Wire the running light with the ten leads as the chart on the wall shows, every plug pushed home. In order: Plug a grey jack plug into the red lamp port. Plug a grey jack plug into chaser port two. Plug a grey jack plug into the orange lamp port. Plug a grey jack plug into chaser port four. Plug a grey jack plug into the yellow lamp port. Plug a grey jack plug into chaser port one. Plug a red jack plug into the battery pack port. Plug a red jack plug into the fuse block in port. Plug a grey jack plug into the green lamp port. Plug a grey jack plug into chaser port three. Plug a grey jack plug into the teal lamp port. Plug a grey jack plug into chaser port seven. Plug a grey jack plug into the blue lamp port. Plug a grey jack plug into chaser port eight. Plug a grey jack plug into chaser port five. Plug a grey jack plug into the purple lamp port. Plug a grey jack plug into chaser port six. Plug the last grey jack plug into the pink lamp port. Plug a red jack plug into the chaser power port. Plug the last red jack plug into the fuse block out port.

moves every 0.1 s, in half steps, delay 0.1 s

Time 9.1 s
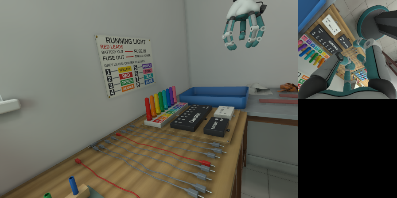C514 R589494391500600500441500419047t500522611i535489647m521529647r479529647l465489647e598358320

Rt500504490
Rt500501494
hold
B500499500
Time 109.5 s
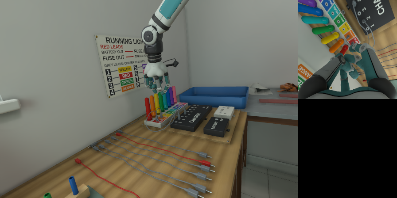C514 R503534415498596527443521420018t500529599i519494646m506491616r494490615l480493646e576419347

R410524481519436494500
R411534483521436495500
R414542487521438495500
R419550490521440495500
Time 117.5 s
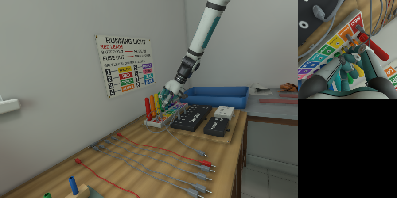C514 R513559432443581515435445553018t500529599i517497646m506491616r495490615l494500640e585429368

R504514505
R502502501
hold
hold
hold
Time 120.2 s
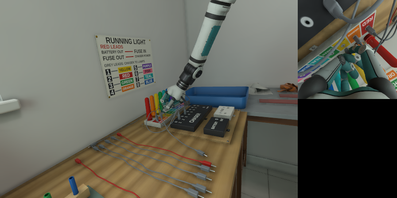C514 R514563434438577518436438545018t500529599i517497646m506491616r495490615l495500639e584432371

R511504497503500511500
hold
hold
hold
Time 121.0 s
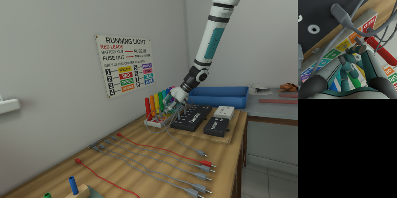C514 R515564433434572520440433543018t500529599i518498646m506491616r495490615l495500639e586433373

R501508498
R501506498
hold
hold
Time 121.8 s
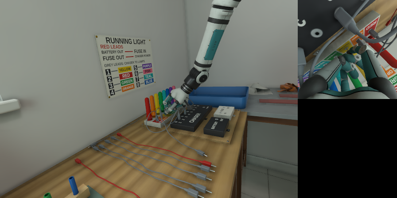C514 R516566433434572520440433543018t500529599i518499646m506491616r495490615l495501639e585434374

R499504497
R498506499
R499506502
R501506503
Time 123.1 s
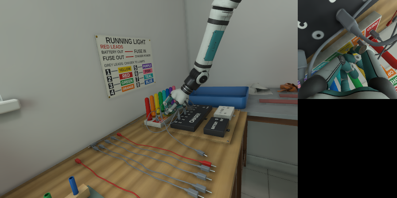C514 R516567433434572520440433543018t500529599i518499646m506491616r495490615l495501638e585435374

R498506495
R496506498
R497506501
R502506501
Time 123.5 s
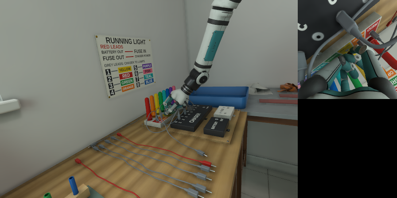C514 R515567433434572520440433543018t500529598i518499646m506491616r495490615l495501638e585436375

hold
hold
R501502498
Rl506500496
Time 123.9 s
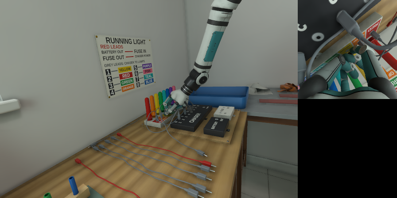C514 R515568433434572519440433543018t500529599i518499646m506491616r495490615l496500638e585436375

hold
hold
hold
Ri503499500m500499500l490497505
Ri505499500l494498500
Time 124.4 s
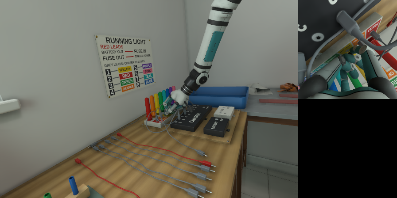C514 R515568433434572519440433543018t500529598i518499646m506491616r495490615l495501638e585436375

Ri506498500l494498500
R501500498i503498500m498500499r511499489l493497500
Ri499498501m498500500l488495506
Ri496497501m497500500l488495507
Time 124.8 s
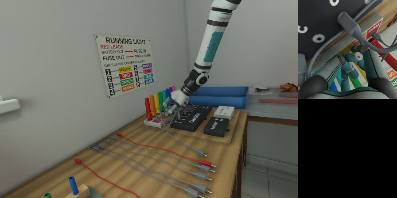C514 R515568433434572519440433543018t500529598i522498646m509491616r497490615l488498639e585436375

Ri494496501l487493507
Ri493496501r510499489l487492507
Ri493496500l488491506
Ri495496499l488489506
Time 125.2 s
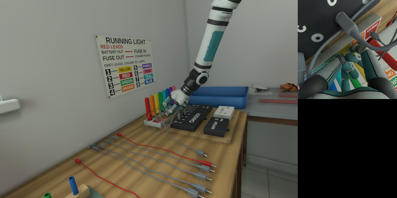C514 R515567433434572519440433543018t500529598i517496648m509492617r497491616l484497642e585435374

Ri499496498l488489506
Ri506496500l488488506
Ri507499500
hold
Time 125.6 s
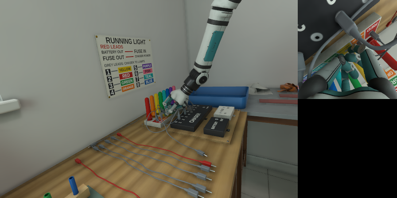C514 R515567433433572520440433543018t500529598i517494646m509491617r497491616l484496642e585435374

hold
R503504499i499502500l492497505
R501496498499502493500l490496505
R498488499500504484500l488495506
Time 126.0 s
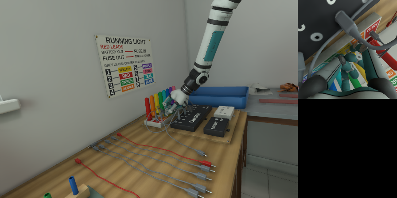C514 R515567433434573520439433543018t500529598i521495646m509492617r498491616l484497642e585435374

R495480497498506478500i499501500r510499489l486493506
R493478496498506474500l488493505
R492480498499506477500l498498501
R496482500501506482500i500499500l507502499
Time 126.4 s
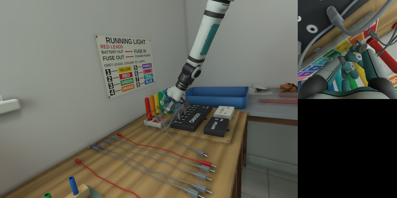C514 R514563432449583522430446546018t500529598i520496646m510492617r498491616l469489649e582430368

R498486499500504484500l510504498
R496486500500504484500i500498500l509503498
R496486500499504486500l505502499
R496488498499504486500
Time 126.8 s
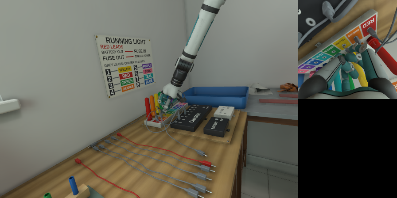C514 R513561433459588523426453548018t500529599i519495646m510492617r498491616l479493647e581429366

R500490500500504488500r510498489
hold
R503498499501502498500
hold
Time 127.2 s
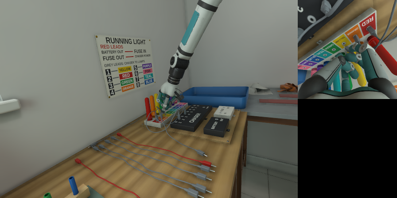C514 R513560433465591523424458550018t500529598i519494646m510492617r498490616l480493647e579428364

hold
R502498501r510498489
hold
Ri493502500l507502500
hold
Ri493502499l507503499
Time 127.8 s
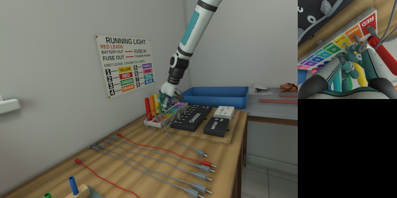C514 R513560433465591524425458550018t500529599i519494647m510491617r498490616l481494647e579428364

Ri491503497l509503497
Ri490503496l510503496
Ri490503496l510503496
Ri492502496l508503496
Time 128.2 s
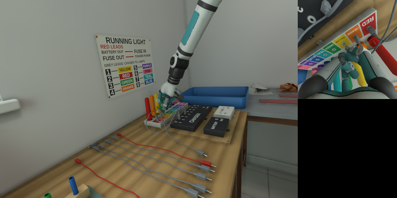C514 R513560433465591524425458550018t500529599i508498644m510491617r499490616l493498644e579428364

Ri493502497
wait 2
Ri506498501l493497501
hold
Ri506498501l493497502
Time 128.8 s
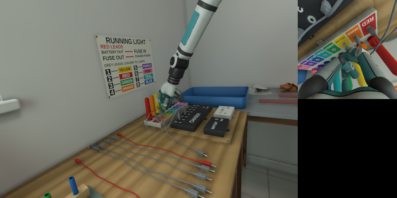C514 R513560433465591524425458550018t500529599i508497645m510491617r499490616l494499643e579428364

Ri507498501l491497503
hold
hold
hold
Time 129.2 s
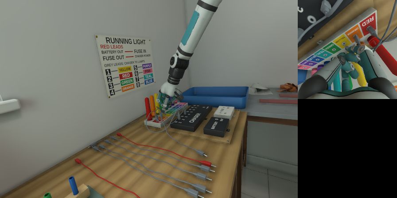C514 R513560433465591524425458550019t500529599i516495646m510491617r499490616l484495646e579428364

hold
hold
R501498498503490504500
R501500498504482509500
R503500499507478513500
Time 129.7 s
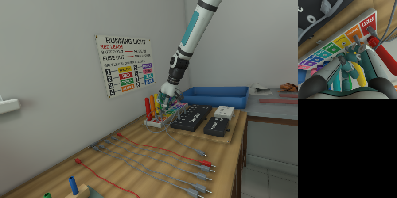C514 R513560433464590523424457548019t500529599i517495646m510491617r499490616l482495647e580428364

R504500502507478513500
R502500501508476511500
R502500501508476514500
R502500501508476514500
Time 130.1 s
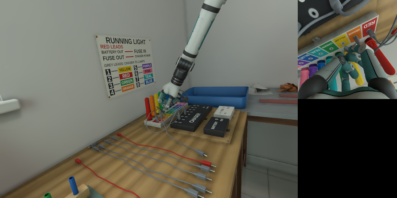C514 R513560433453586521421448533019t500529599i517495646m510491617r499490616l482495647e582429366

R502500501508474514500
R501500503511466517500
R501502503514458524500r510498489
R501502503512466520500
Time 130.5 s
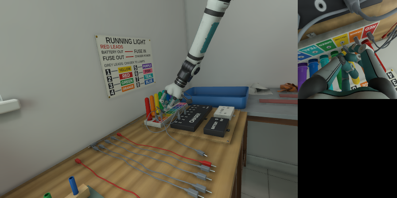C514 R512560433440579515422438513019t500529599i517495646m510491617r499490616l482495647e584431370

R502498501506482510500
R501498498503492504500
hold
hold
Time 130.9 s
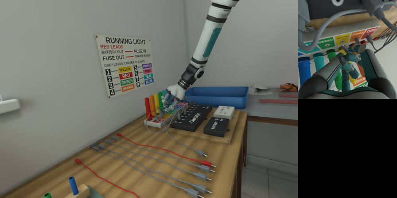C514 R512561433431572508428431496019t500529599i517495646m511491617r499490617l482495647e586434374

hold
hold
R494504499
R487510500
R487510500
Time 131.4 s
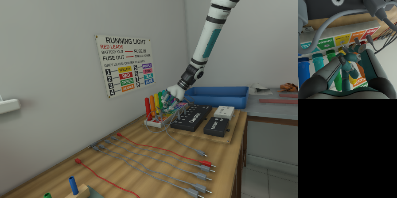C514 R511561433431572508428431496019t500528599i517495646m511491617r499490617l482495647e586435375

R493504501
R497498501
hold
R501498498
hold
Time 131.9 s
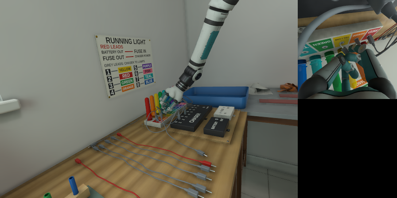C514 R509563434431572508428431496019t500528599i517495646m511491617r499490617l482495647e584437375

hold
Ri490503497l510503497
hold
Ri490503496l510503496
Ri489503495l511503495
Ri488502494l512503494
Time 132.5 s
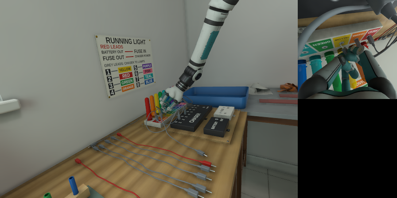C514 R509563434431572508428431496019t500529599i512497646m511491617r499490617l488497646e584437375

Rl511502494
hold
Rl510500495
hold
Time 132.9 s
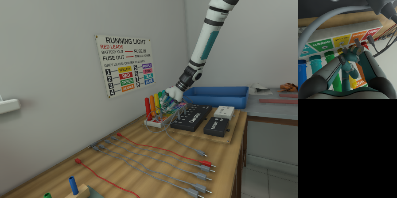C514 R509563434431572508428431496019t500529599i512498646m511491617r499490617l489498645e584437375

hold
R506486494
R511470488
R516442475
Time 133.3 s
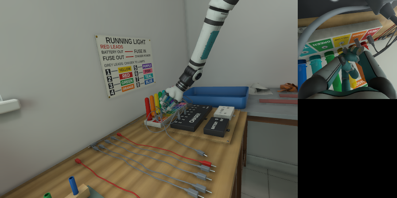C514 R509562433431572508428431496019t500528599i512498646m511491617r499490617l489498645e585436375

R519420458500498500500
R506412439506488497500
R490422431514474492500
R472446435524454486500
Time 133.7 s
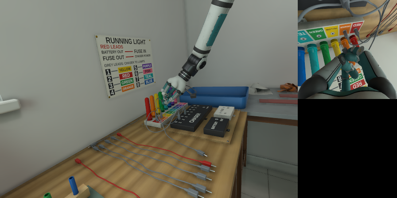C514 R512547425431572508428431493019t500529599i512498646m511491617r499490617l489498645e589423365

R459468446531434481500
R451488457536424481500
R448498465537424482500
R447510469537424482500
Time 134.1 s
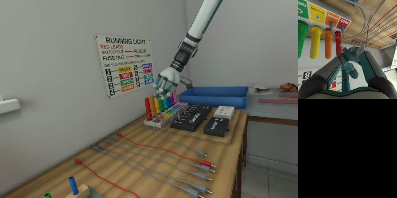C514 R504539413440580496433447448019t500528599i512498646m511491617r500490617l489498645e587419357

R444516474537424482500
R443526480537422482500
R440530485537424482500
R440538490536426481500
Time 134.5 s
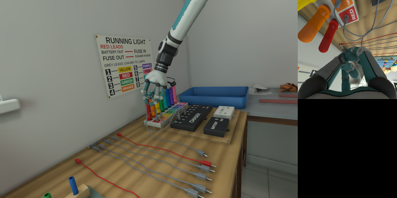C514 R491545406459590490477479405019t500529599i512498646m511491617r500490617l489498645e574427357

R439544492535428478500
R439552494535430478500
R443556496535432478500
R450560500533440477500
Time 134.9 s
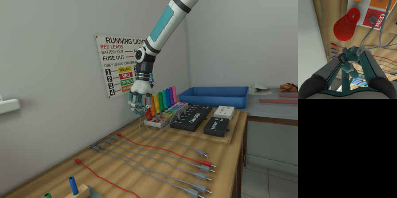C514 R477555405478598497529503404019t500528599i512498646m511491617r500490617l489497645e559441356

R456562501529450480500
R470558502521466486500
R483550502513482493500
R495530502505492498500
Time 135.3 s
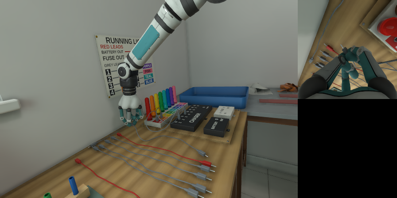C514 R470567406491599509558513420019t500529599i512498646m511491617r500490617l489497645e551453355

R500514500
hold
hold
hold
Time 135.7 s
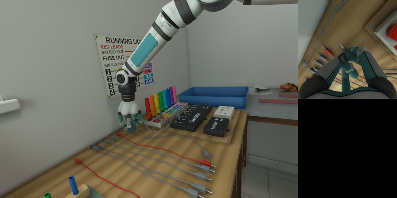C514 R469572406491599511561514422019t500528599i512498646m511491617r500490617l489497645e550457355

hold
hold
R504498502
hold
hold
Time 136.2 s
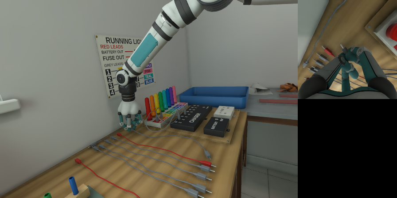C514 R469572406491599511561514422019t500529599i512498646m511491617r500490617l489497645e550457355

hold
R503508499
R503516499501500498500
R503516499
R502508501
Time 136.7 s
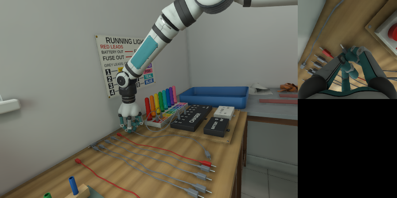C514 R469574406492599511561514422019t500528599i512498646m511491617r500490617l489497645e549458355

hold
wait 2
R503498499
R503500499
R503502499504500505500
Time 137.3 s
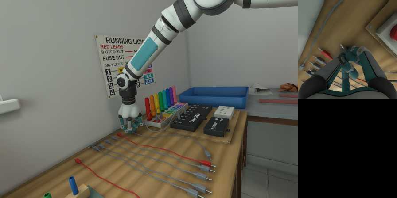C514 R469575406492599511561514422019t500529599i512498646m511491617r500490617l489497645e549459355

R503502499511500508500
R505502498521500516500
R506504497527500522500
R506504497525500521500
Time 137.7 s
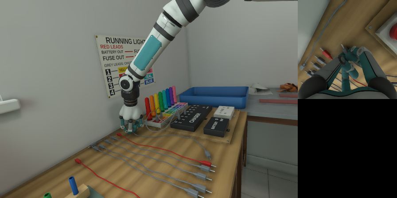C514 R469576406484596522559528424019t500529599i512499645m511491617r500490617l489497645e550455353

R504504497521500516500i489499495
R504504497517500514500
R505504498516500513500
R504504500514500512500
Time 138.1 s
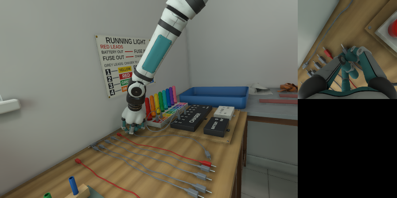C514 R469576406472588538555547431019t500529599i512498646m511491617r500490617l489497646e551448349

R503504499514500512500
R503504499512500511500
R503504499512500511500
R503504499513500509500
